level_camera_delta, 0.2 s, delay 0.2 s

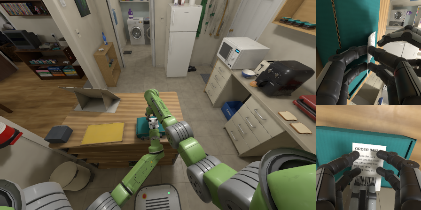R -38 706 486, 0 100 0, 97 0 25, 30, tips 18 -23 147, 18 23 146, -18 23 147, -18 -23 146. L -32 717 414, -10 47 88, -5 -89 46, 0, tips 18 5 145, 18 -6 145, -18 -6 145, -18 5 145. Base. Head -6 48. Camera 1679, 0 75 67, 100 0 0

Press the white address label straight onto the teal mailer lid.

R500500499500500500501t500501500i500500500m500499500r500500500 L501499500500500500500t500487493i500515493m500513494r500485493 E499500
